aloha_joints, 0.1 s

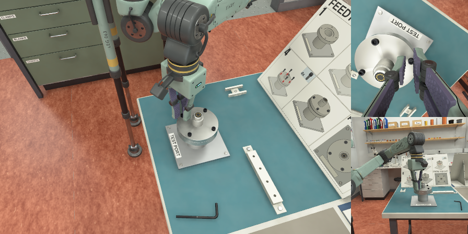R joints -68 114 71 107 61 100 10, 644 61 104, 0 0 -100, -82 -57 0, 12. Torso joints 579. Base. Camera 1041 -26 591, -62 11 -78, 19 98 -2
[-1.194, 1.984, 1.233, 1.874, 1.071, 1.746, 0.169, 0.10, 0.579, 0.000, 0.000, 0.000]

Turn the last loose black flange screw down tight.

[-1.244, 1.969, 1.217, 1.892, 1.072, 1.755, 0.196, 0.10, 0.579, 0.000, 0.000, 0.000]
